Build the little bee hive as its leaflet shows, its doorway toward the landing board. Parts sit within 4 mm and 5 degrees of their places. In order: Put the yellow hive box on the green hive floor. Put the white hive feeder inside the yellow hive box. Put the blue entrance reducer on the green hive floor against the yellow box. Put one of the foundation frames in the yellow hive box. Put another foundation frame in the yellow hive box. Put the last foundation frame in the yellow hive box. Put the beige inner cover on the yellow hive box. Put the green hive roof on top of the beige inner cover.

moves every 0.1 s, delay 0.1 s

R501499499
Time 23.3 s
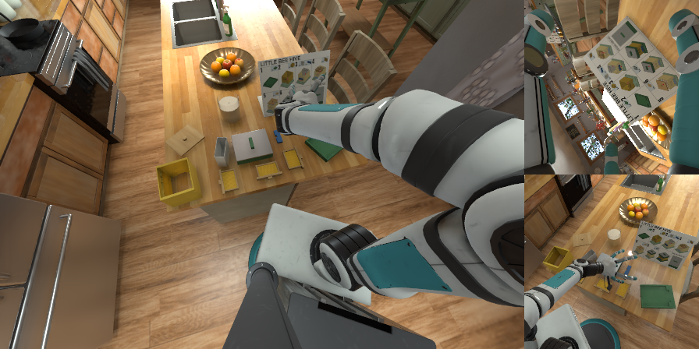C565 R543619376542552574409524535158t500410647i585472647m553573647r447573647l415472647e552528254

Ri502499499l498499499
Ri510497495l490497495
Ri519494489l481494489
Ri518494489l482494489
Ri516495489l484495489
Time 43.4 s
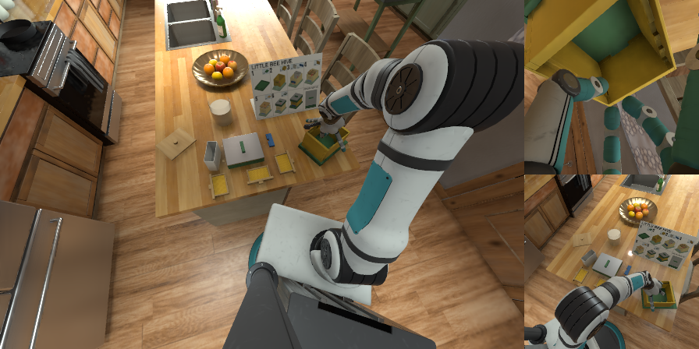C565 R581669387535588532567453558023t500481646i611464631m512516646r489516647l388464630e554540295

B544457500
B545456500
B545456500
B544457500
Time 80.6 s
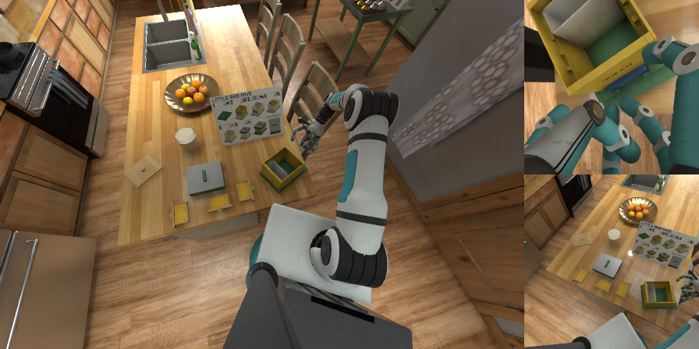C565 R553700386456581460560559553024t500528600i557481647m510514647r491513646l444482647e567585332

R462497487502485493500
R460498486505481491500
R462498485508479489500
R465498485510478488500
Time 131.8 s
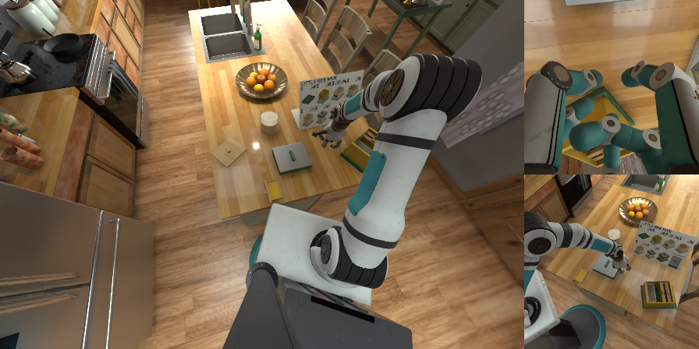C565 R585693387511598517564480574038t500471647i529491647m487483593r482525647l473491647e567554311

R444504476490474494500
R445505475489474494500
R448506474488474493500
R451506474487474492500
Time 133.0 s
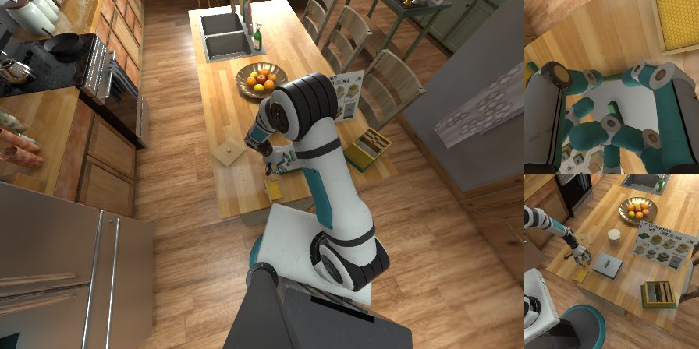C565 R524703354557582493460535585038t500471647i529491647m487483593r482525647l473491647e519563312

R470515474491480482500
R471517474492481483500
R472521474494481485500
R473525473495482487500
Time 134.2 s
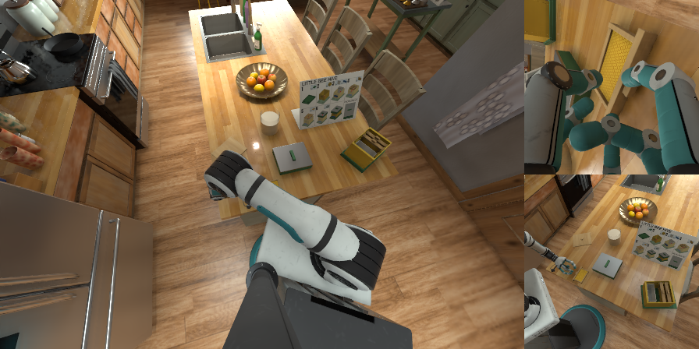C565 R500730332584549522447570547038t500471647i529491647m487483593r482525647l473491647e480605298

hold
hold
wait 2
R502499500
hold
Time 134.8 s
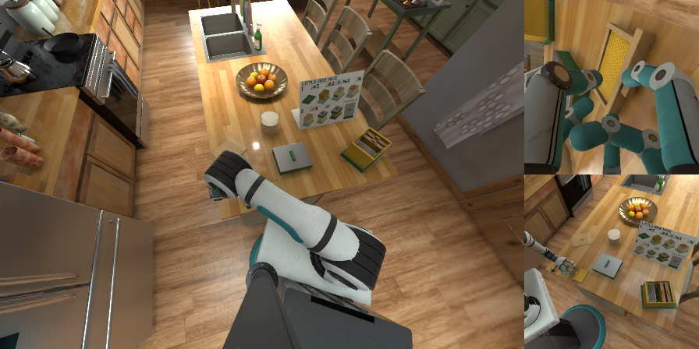C565 R500731332584549522447570547038t500471647i529491647m487483593r482525647l473491647e480605298

hold
hold
Rt500494500l494498500
hold
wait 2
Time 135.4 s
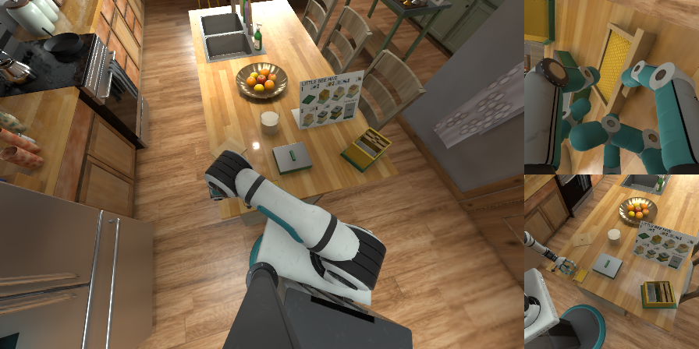C565 R500731332584549522447570547041t500466647i529491647m487483593r482525647l469489647e480605298

Rl499500500
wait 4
R504504500
R508509500
R509513501
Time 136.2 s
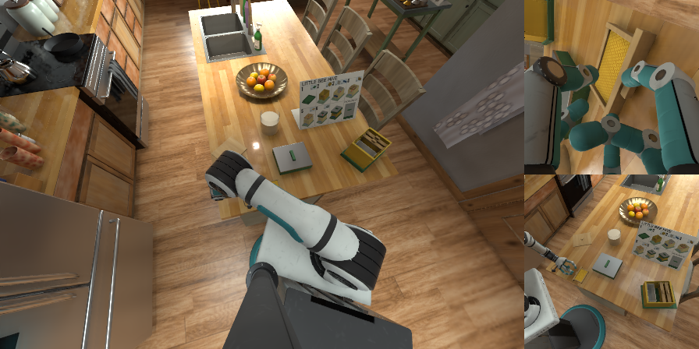C565 R501732333584549522447570547042t500465647i529491647m487483593r482525647l467489647e480606298

R508515501500499500500
R507513500
R504508500500500500500
R502503500
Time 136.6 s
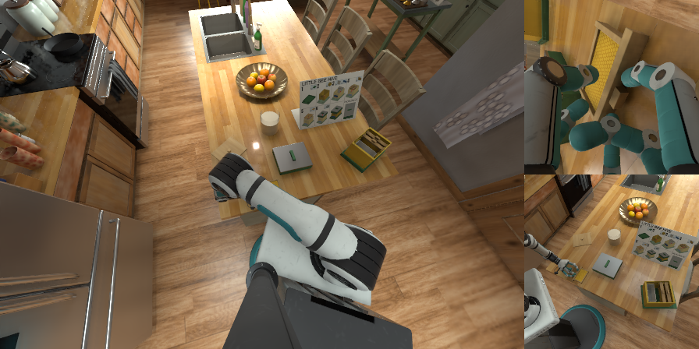C565 R504738333584549522447571547042t500465647i529491647m487483593r482525647l467489647e481611300

hold
hold
Ri493502501r504494501
hold
Ri493502501r504494501
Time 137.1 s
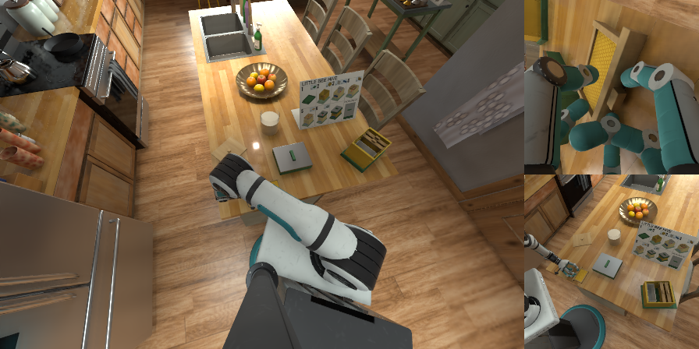C565 R504739333584549522447571547040t500465647i527491648m487483593r484523647l467489647e481612300

Ri492503500r504494500
Ri491503499r504493500
Ri492503498r505493499
Ri494502498r504494499
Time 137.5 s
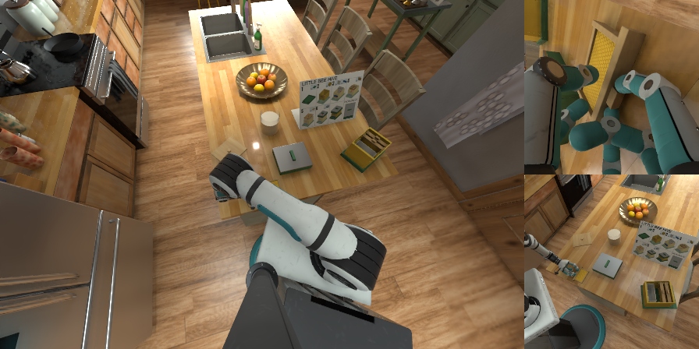C565 R504739333584549522447571547035t500465647i518494648m487483593r488517648l467489647e481612300

Ri491503496r507491497
Ri488505494r508491496
Ri486506493
Ri486508492
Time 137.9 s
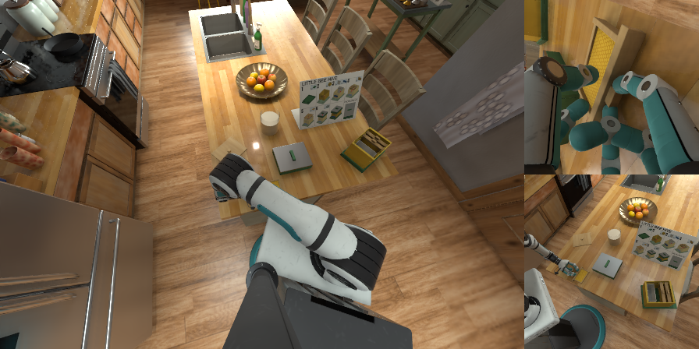C565 R504739333584549522447571547033t500465647i517493648m487483593r488514649l467489647e481612300

Ri486509492
R501498500i487510491
R501493500
R501486499500501501500
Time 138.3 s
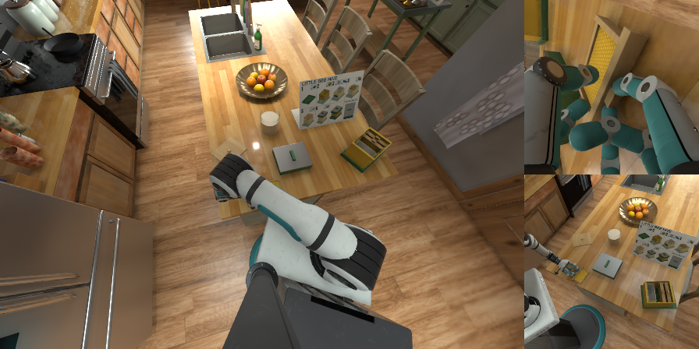C565 R504738333584549522447571547035t500465647i515495647m487483593r486515650l467489647e481612300

R501476499499505503500
R502468501499511506500
R503467502499518510500
R504469502499522512500
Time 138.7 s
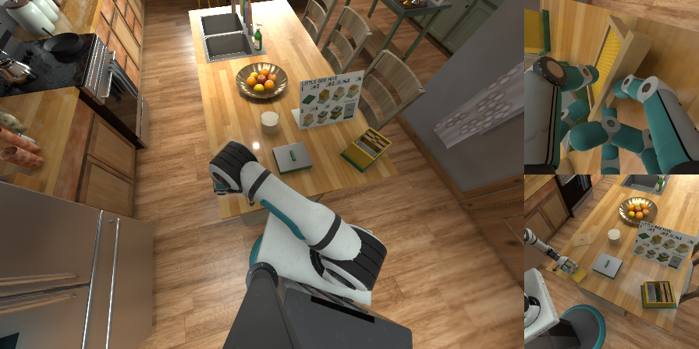C565 R505727333583555512448567552035t500465647i515497647m487483593r486515650l467489647e484600302

R504473502500524513500
R504476502501525514500
R505477502502524514500
R506477502504524513500
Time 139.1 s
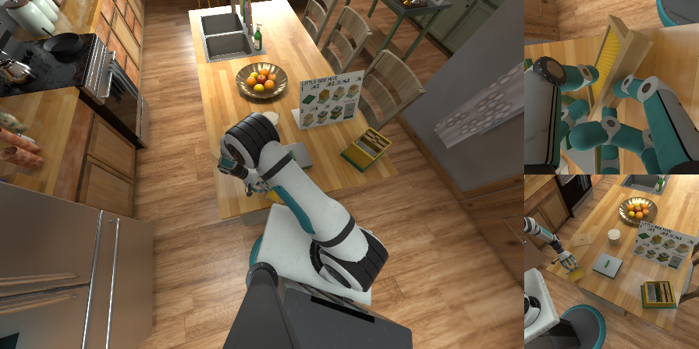C565 R506716334568572484457556570035t500465647i515497647m487483593r485515650l467489647e496583308

R507477502505525512500
R507477502506524512500
R507478501507524512500
R508478501508524511500
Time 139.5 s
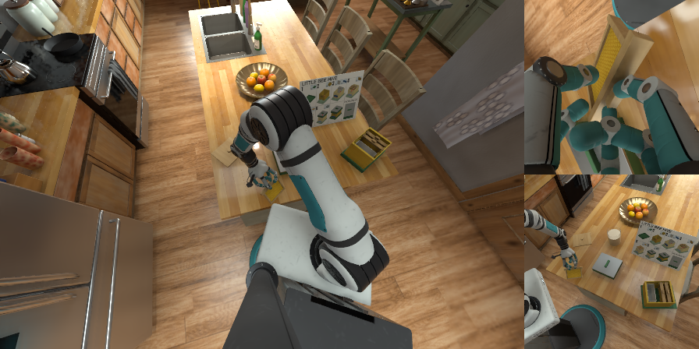C565 R507707334544585470477543587035t500465647i515497647m487483593r485515650l467489647e509568310

R509478501509524510500
R510479501510524509500
R511480501511524508500
R511480502512524507500
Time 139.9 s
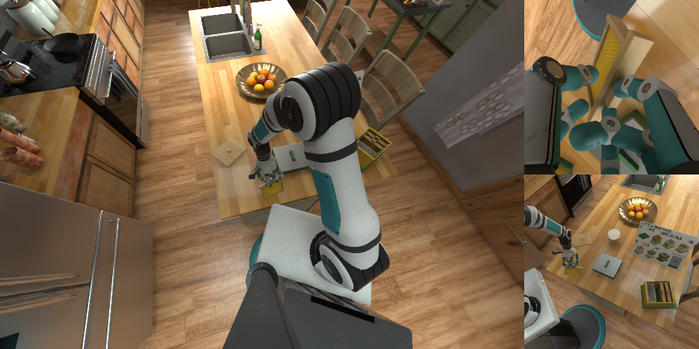C565 R510698336519594471507528596035t500465647i515497647m487483593r485515650l467489647e523554306

R511480502512524506500
R512481501513524504500
R513482502513524503500
R514483503514524502500
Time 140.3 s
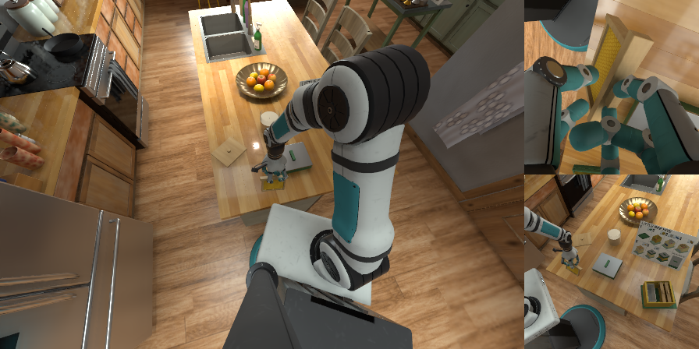C565 R515690337503599487541511591035t500465647i514497647m487483593r485515650l467489647e534543296

R515484503514523500500
R515485502513523499500
R515487503513522499500
R514489503512520498500
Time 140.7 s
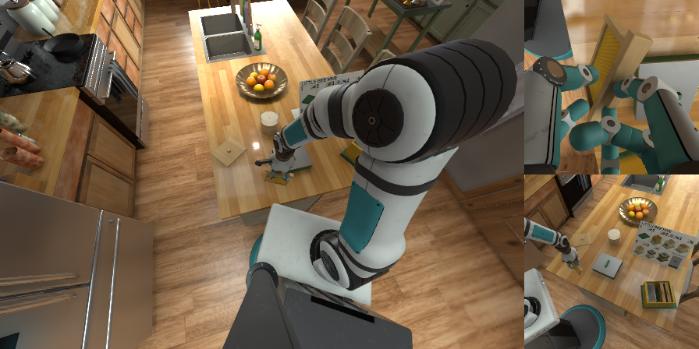C565 R521683340501600507571494571035t500465647i514497647m487483593r485515650l467489647e540536285

R513492503510519497500
R513493503509517496500
R513493504509516496500
R514494504509517496500
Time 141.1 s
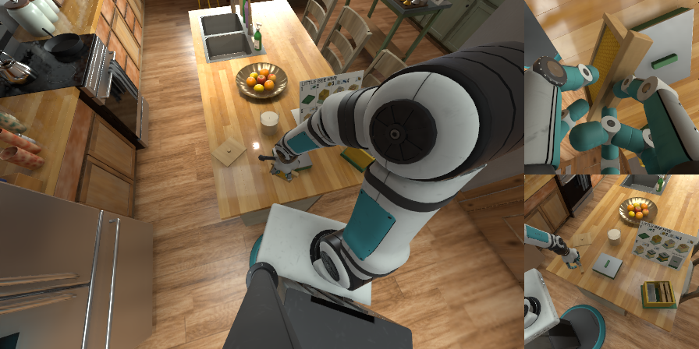C565 R527680343510597521586481547035t500465647i514497647m487483593r485515650l467489647e542533279

R517494505508517495500
R519494506507516494500
R522495507506514495500
R523497508505510496500
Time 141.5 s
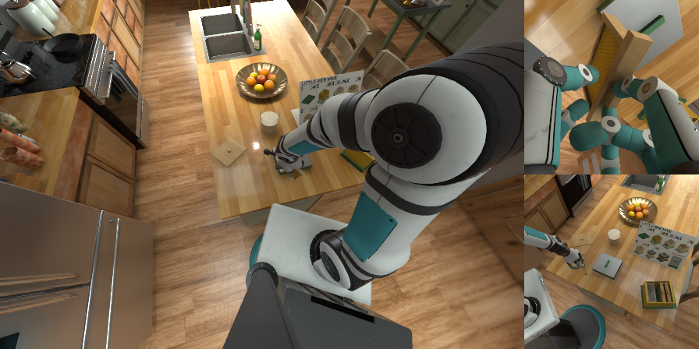C565 R535678346523593528593471522035t500465647i514497647m487483593r485515650l467489647e542533278

R518498506503506497500
R512498503
R506498501
hold
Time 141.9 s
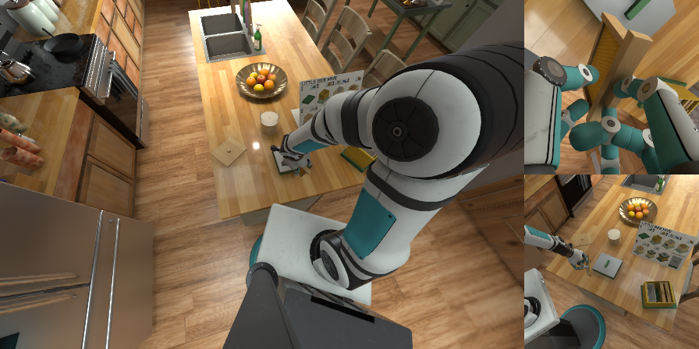C565 R541677348528591529593467514035t500465647i514497647m487483593r485515650l467489647e543533279

hold
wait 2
R505496501
R511492504
R523492508
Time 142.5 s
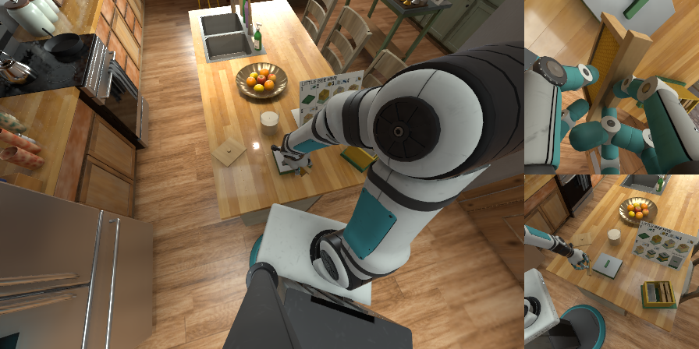C565 R542677349528591529593467514035t500465647i514497647m487483593r485515650l467489647e543533279

R536494513500501500500
R547497518500501499500
R553499521499501498500
R555499523499502497500
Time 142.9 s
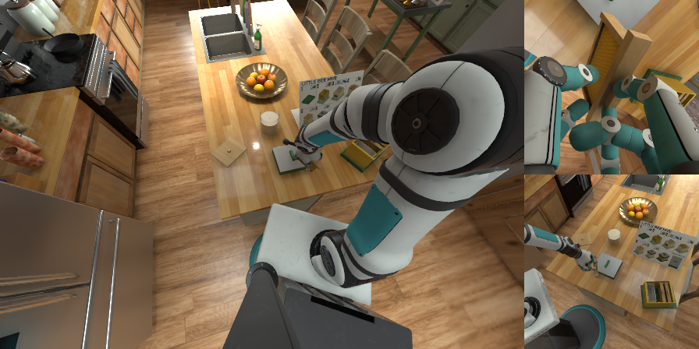C565 R557674355528591529593467513035t500465647i514497647m487483593r485515650l467489647e549533280

R555499522499502497500
R555499522499502497500
R555498522499502496500
R555498522499501496500
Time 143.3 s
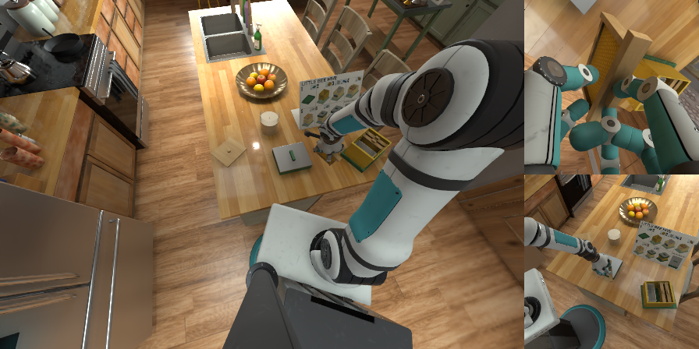C565 R581674365532591526593464511035t500465647i514497647m487483593r485515650l467489647e556536288

R556499522498501497500
R556499522498502497500
R555499522499502497500
R555499522499502497500
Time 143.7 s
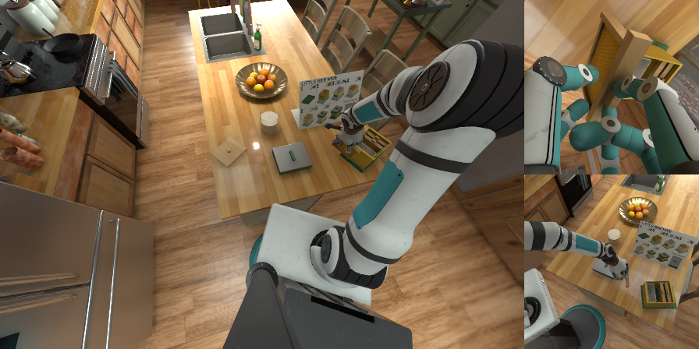C565 R606674376537590522591460510035t500465647i514497647m487483593r485515650l467489647e565541296

R555499522499502496500
R555500522499502496500
R554502522499501497500
R551505521499501498500
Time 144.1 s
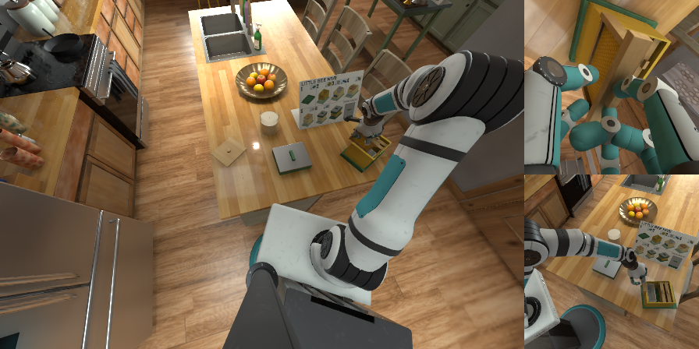C565 R630675386541589519590457508035t500465647i514497647m487483593r485515650l467489647e576550304

R546509518500501498500
R536514514
R524520510500500499500
R511529505
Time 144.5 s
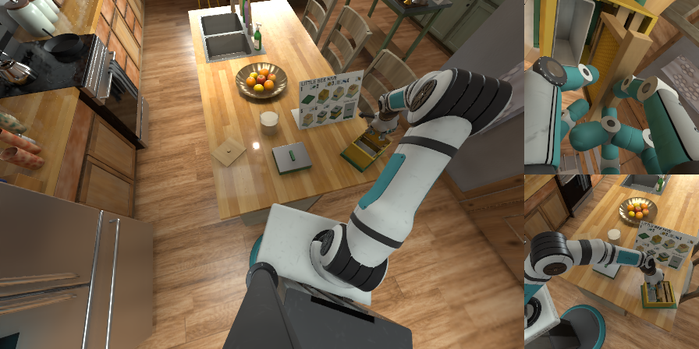C565 R650679394543588517589455508035t500465647i514497647m487483593r485515650l467489647e585561311

R503537501
R500535500
R499529499
R499521499
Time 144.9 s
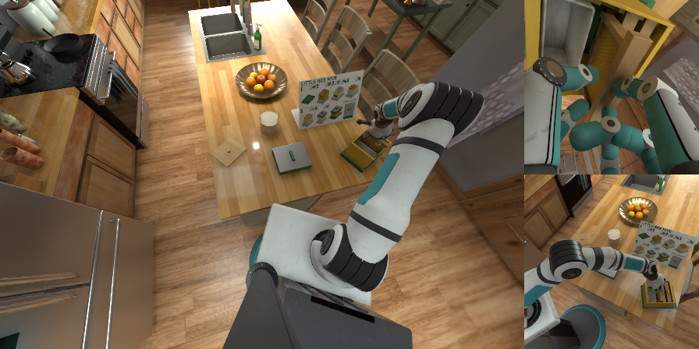C565 R654694396544588517589455508035t500465647i514497647m487483593r485515650l467489647e589572317

R499513499
R499507499
R500504499
hold
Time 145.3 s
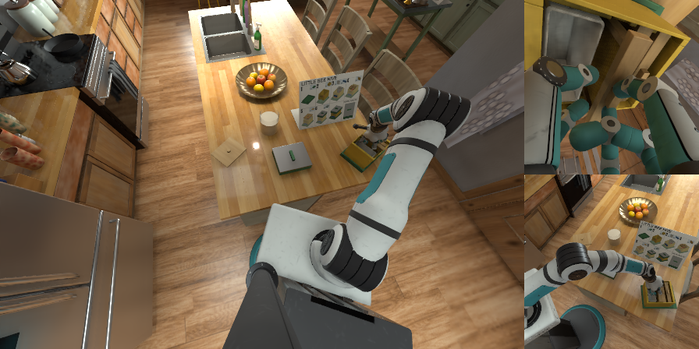C565 R653701396544588517589454508035t500465647i514497647m487483593r485515650l467489647e590576319

R500500498
hold
hold
hold
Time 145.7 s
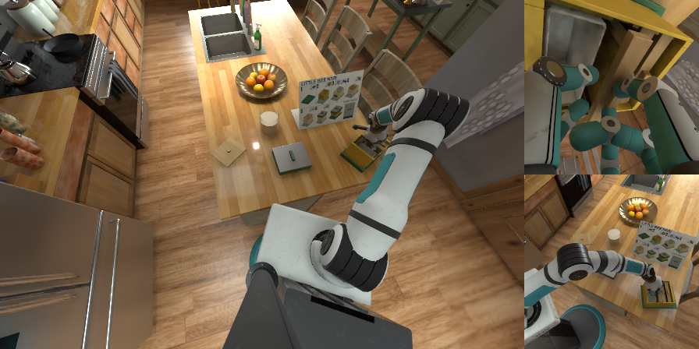C565 R653702396544588517589454508035t500465647i514497647m487483593r485515650l467489647e591576320

hold
hold
R499499498
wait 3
R500499500497500500500
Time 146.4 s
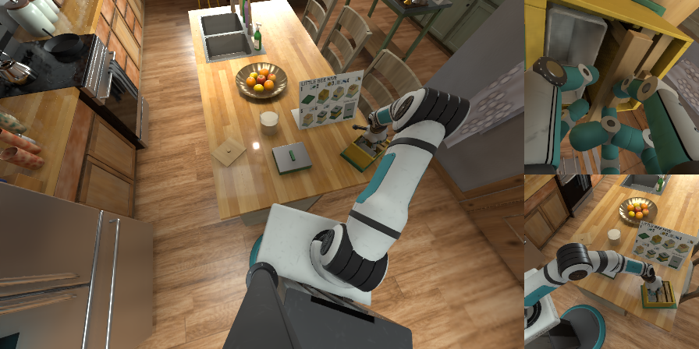C565 R653702396544588517589454508035t500465647i514497647m487483593r485515650l467489647e591576319

R499500501494500501500
R499502501495500503500
R500503500497500503500
R500502500498500503500
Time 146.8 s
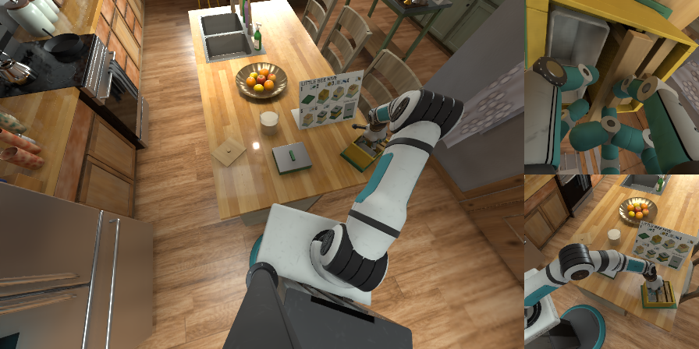C565 R653703396542590512590457511035t500465647i514497646m487483593r485515650l467489647e591579321

R500501500498500503500
R501503499500500503500
R500507498501500503500
R500507497501500502500
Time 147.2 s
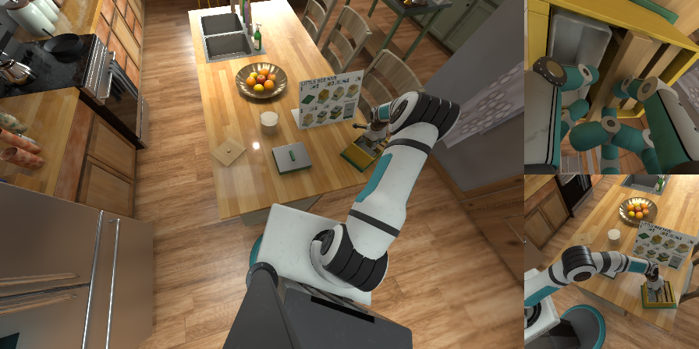C565 R653704397538592510591461512036t500465647i514497646m487483593r485515650l467489647e592581321

R500506498
R500505499
R501503500
R502501500
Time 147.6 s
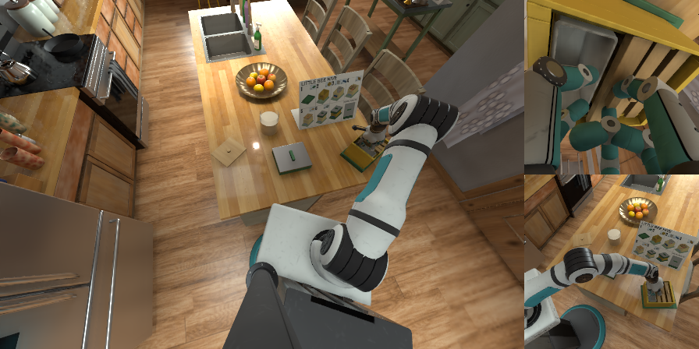C565 R653708396536593510592463511036t500465647i514497646m487483593r485515650l467489647e593583322

R501501500501500500500
R500502499502500498500
R498502497503500497500
R498501497502500498500
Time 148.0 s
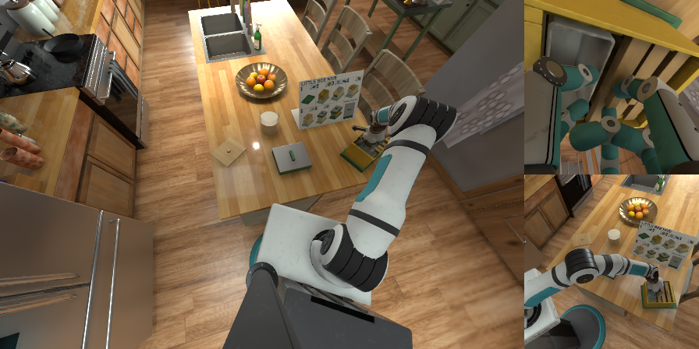C565 R653709397537592512592462511036t500465647i514497646m487483593r485515650l467489647e593584322

R499501498501500499500
R499501499
hold
hold
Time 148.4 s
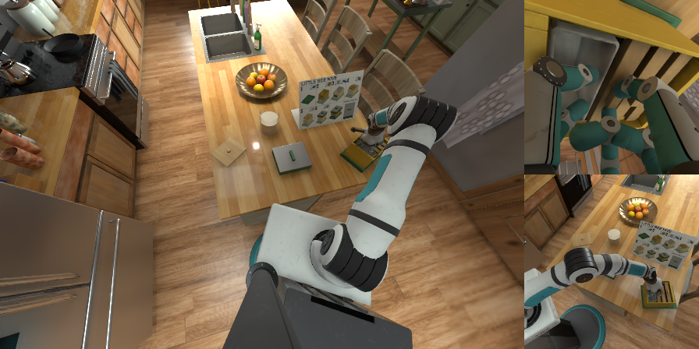C565 R653710396539591514591460510036t500465647i514497646m487483593r485515650l467489647e593583322

hold
Ri507498500r495507500
Rr496506500
Ri507497500r496506500
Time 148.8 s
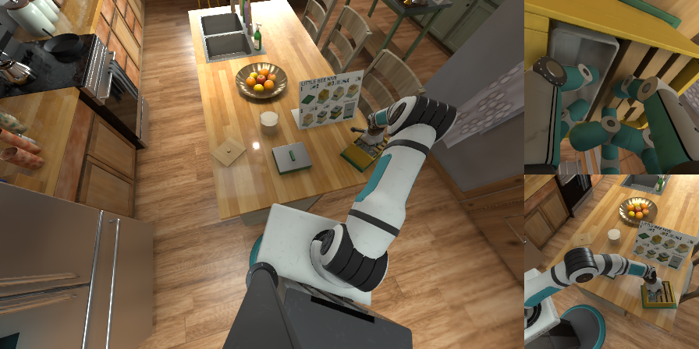C565 R653710396539591514591460510036t500465647i515497646m487483593r485516650l467489647e592583322

Ri507497500r497505500
Ri507497500r500503499
Ri508497501r500504498
Ri506497501
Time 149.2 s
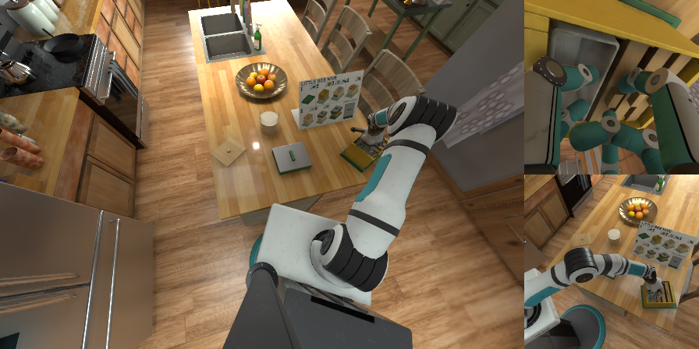C565 R653710396539591514591460510041t500465647i523494646m487483593r481522650l467489647e592583322

Rr500502498
hold
Rr501500499
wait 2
R500493499
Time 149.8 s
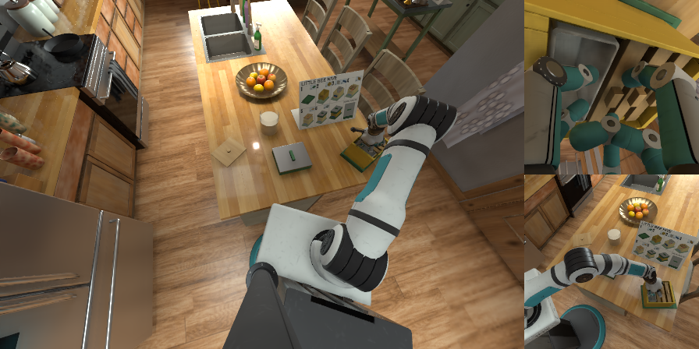C565 R653710396539591514591460510042t500465647i529491647m487483593r482525647l467489647e592583322

R499484499
R498473499502500499500
R493467498502499499500
R480469499502499501500r500500499
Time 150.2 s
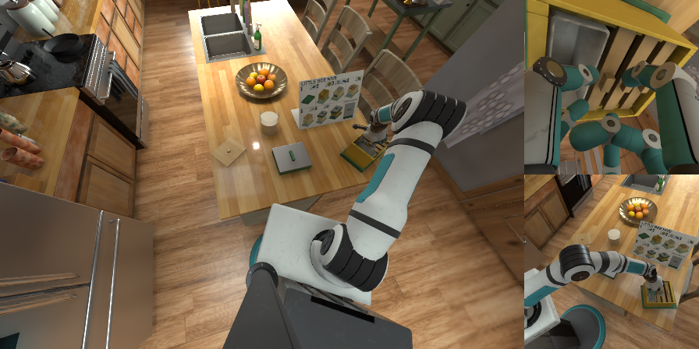C565 R652702396540590515590459510042t500465647i529491647m487483593r482525647l467489647e591578320

R466476500502499503500
R452484501502502507500
R443489501503505511500
R440493501505510515500
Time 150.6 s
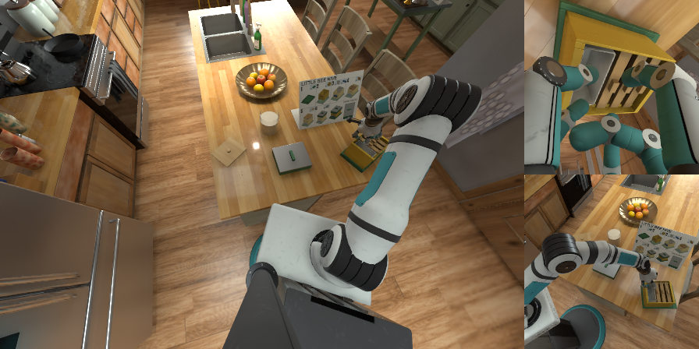C565 R635692397533593518593465507042t500465647i529491647m487483593r482525646l467489647e584567317

R440496500507515518500
R443499500507518520500
R446500500507521522500
R446499501506522522500
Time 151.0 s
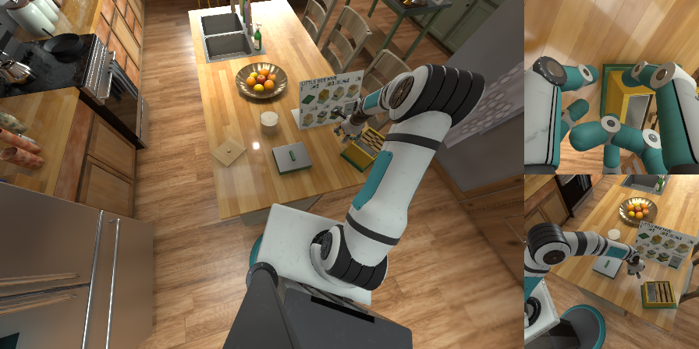C565 R608691398513597522598492482042t500465647i529491647m487483593r482525646l467489647e577560314

R445500501506522522500
R443500501505522522500
R441500500503522521500
R440500501502521520500
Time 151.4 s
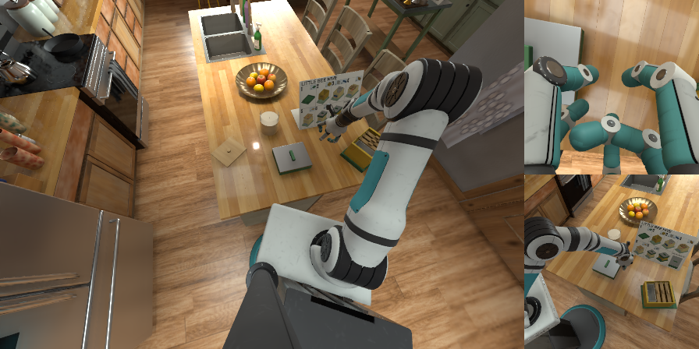C565 R582691399490595529583524450042t500465647i529491647m487483593r482525646l467489647e571557313

R439501501502519519500
R439502500501517517500
R439503500500515515500
R439503501499514514500
